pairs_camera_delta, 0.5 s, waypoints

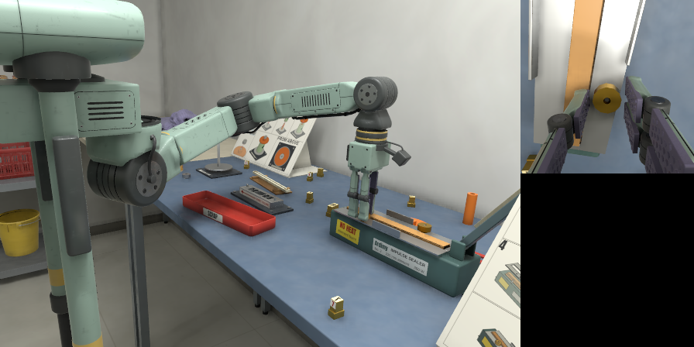R 227 75 865, -2 96 27, -71 17 -68, 33. Base. Camera 1246, 2 -96 -27

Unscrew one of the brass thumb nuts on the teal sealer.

position x=+0 y=+0 z=+1 rotation rx=-1.5 ry=+64.2 rz=+17.7 | base forward=+0 left=+0 turn_left=+0.0
